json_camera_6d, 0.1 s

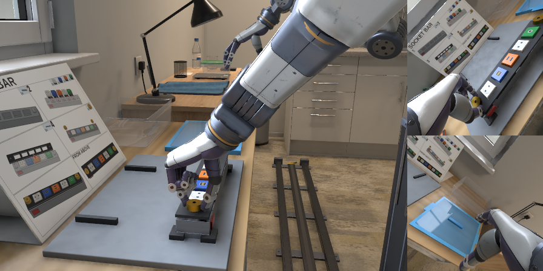R 133 -222 1213, 0 96 28, -99 -4 13, 96, tips 15 -12 123, 21 106 124, 4 106 125, -13 107 122, -28 104 102. L -16 113 656, -2 96 27, 87 14 -46, 11, tips 17 -28 124, 15 -64 125, 7 -44 70, -10 -42 62, -22 -41 56. Base. Camera 368, 0 -96 -28
{"right": {"position": [0.133, -0.222, 1.213], "rotation": [-0.136, 0.282, -0.950, -0.991, -0.041, 0.130], "gripper": 0.096, "thumb": [0.015, -0.012, 0.123], "index": [0.021, 0.106, 0.124], "middle": [0.004, 0.106, 0.125], "ring": [-0.013, 0.107, 0.122], "little": [-0.028, 0.104, 0.102]}, "left": {"position": [-0.016, 0.113, 0.656], "rotation": [0.486, -0.226, 0.844, 0.874, 0.143, -0.465], "gripper": 0.011, "thumb": [0.017, -0.028, 0.124], "index": [0.015, -0.064, 0.125], "middle": [0.007, -0.044, 0.070], "ring": [-0.010, -0.042, 0.062], "little": [-0.022, -0.041, 0.056]}, "base": [0.000, 0.000, 0.000]}

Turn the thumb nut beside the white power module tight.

{"right": {"position": [0.133, -0.223, 1.213], "rotation": [-0.136, 0.282, -0.950, -0.991, -0.041, 0.129], "gripper": 0.096, "thumb": [0.015, -0.012, 0.123], "index": [0.021, 0.106, 0.124], "middle": [0.004, 0.106, 0.125], "ring": [-0.013, 0.107, 0.122], "little": [-0.028, 0.104, 0.102]}, "left": {"position": [-0.015, 0.113, 0.656], "rotation": [0.486, -0.226, 0.844, 0.874, 0.142, -0.465], "gripper": 0.000, "thumb": [0.013, -0.042, 0.121], "index": [0.017, -0.049, 0.121], "middle": [0.006, -0.044, 0.069], "ring": [-0.010, -0.042, 0.061], "little": [-0.021, -0.041, 0.056]}, "base": [0.000, 0.000, 0.000]}
